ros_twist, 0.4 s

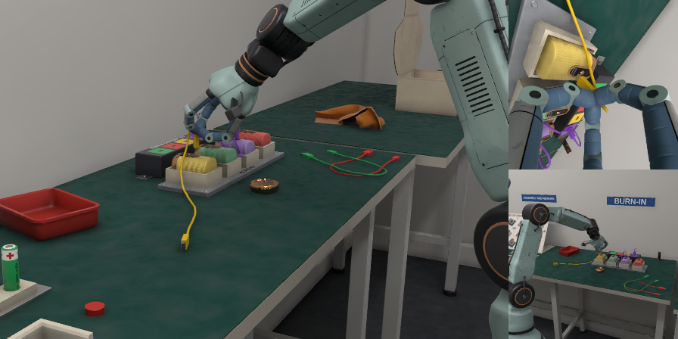R 590 -182 104, 65 3 -76, 76 1 66, 0, tips 0 -5 132, 8 4 134, -8 4 134. Base. Camera -41 950 381, 40 -88 -26, -91 -42 3

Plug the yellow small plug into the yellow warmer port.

twist: {linear: {x: 0.002, y: 0.001, z: -0.020}, angular: {x: 0.00, y: 0.00, z: 0.00}}
gripper: {position: 0.024}
thumb: {thumb_x: 0.000, thumb_y: 0.000, thumb_z: 0.000}
index: {index_x: 0.000, index_y: 0.000, index_z: 0.000}
middle: {middle_x: 0.000, middle_y: 0.000, middle_z: 0.000}
cmd_vel: {linear: {x: 0.000, y: 0.000}, angular: {z: 0.000}}
